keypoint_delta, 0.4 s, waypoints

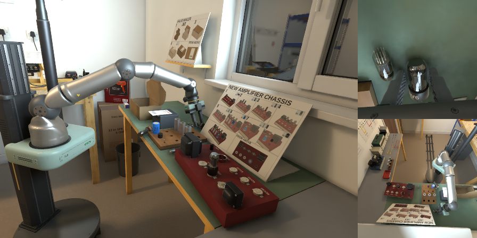R 136 388 1063, 30 94 -15, 81 -17 56, 36. Base. Camera 411, 2 33 94, 100 -6 0

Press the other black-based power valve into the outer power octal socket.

R500500500504500503497501497 B500500500
